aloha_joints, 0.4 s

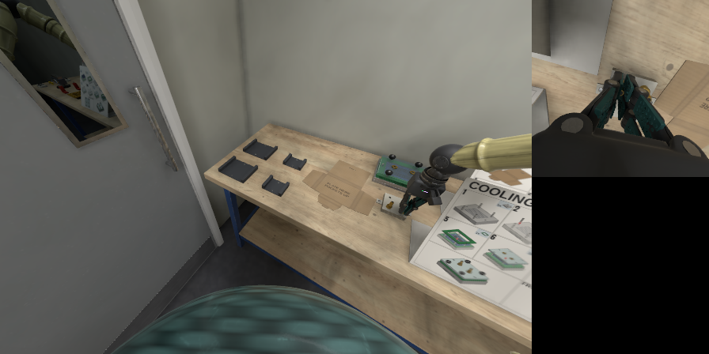R joints 162 49 -11 121 -64 -46 54, 550 -508 50, 0 0 -100, 51 86 0, 5. Torso joints 595. Base. Camera 132 2 597, 72 3 -70, 4 -100 0
[2.828, 0.847, -0.186, 2.110, -1.117, -0.798, 0.938, 0.04, 0.595, 0.000, 0.000, 0.000]

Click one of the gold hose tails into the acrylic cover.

[2.853, 0.854, -0.181, 2.107, -1.109, -0.828, 0.932, 0.00, 0.597, 0.000, 0.000, 0.000]
